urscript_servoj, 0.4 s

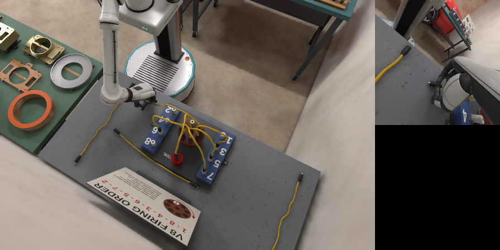R joints -24 59 67 -120 -98 48, 558 341 12, 4 23 -97, -98 18 0, 0, tips 25 51 153, 26 82 156, 9 62 91, -14 58 81, -31 58 73. Torso joints 564. Base. Camera 953 800 1129, -32 -18 -93, -47 88 -1
servoj([-0.4191, 1.0339, 1.1654, -2.0918, -1.7139, 0.8334])
rq_move(255)
set_thumb([0.025, 0.051, 0.153])
set_index([0.026, 0.082, 0.156])
set_middle([0.009, 0.062, 0.091])
set_ring([-0.014, 0.058, 0.081])
set_little([-0.031, 0.058, 0.073])
set_torso([0.564])
set_base([0.000, 0.000, 0.0000])

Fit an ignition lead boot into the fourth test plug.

servoj([-0.4246, 0.9922, 1.1600, -2.0597, -1.7518, 0.8727])
set_thumb([0.027, 0.064, 0.148])
set_index([0.028, 0.068, 0.149])
set_middle([0.009, 0.064, 0.089])
set_ring([-0.014, 0.062, 0.079])
set_little([-0.031, 0.059, 0.072])
set_base([0.000, 0.000, -0.0001])
